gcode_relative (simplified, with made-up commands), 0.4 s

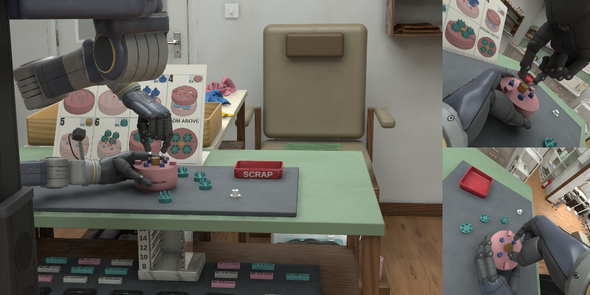R 541 -149 112, 0 0 -100, -29 -96 0, 14, tips 15 26 124, 15 67 126, 6 44 74, -10 40 66, -22 39 60. L 536 -148 52, -11 -96 -25, -97 17 -19, 96, tips 15 10 124, 22 -111 121, 4 -105 126, -12 -103 123, -28 -101 104. Base. Camera -1136 -505 485, 97 12 -22, 12 -99 -1

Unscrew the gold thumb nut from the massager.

T1 G91 G1 X-1.0 Y-0.1 Z-4.0 A-0.1 B0.0 C-3.7 S14.4
T2 G91 G1 X0.0 Y0.0 Z0.0 A0.0 B0.0 C0.0 S87.5
